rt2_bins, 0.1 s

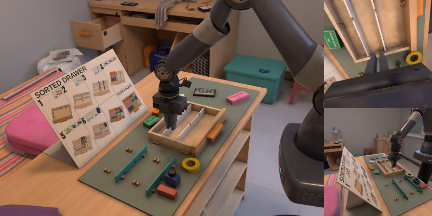R 538 -74 91, 0 0 -100, -96 29 0, 10. Base. Camera 284 801 741, 26 -81 -53, -96 -26 -7

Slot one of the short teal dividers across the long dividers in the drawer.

0 126 152 128 128 128 128 231 128 128 128
